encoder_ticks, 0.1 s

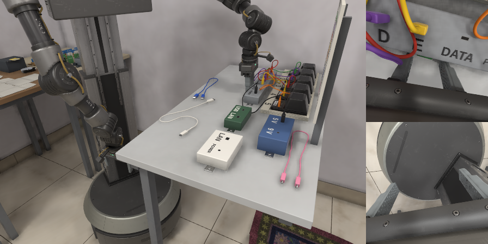R joints 21 -3 -123 38 -27 -16 8, 130 -71 506, -20 6 -98, -76 -64 11, 110. L joints 5 68 -30 99 -69 -31 -49, 317 546 821, 1 10 -99, 50 -86 -8, 47. Torso joints 856. Base. Camera 1084 -253 1239, -76 43 -48, 51 86 -4
2290,2012,645,2483,1738,1865,2142,110,2101,2823,1708,3172,1263,1692,1488,47,856,0,0,2048

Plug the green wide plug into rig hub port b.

2290,2012,645,2482,1737,1866,2142,110,2109,2818,1705,3167,1252,1689,1490,32,856,0,0,2048
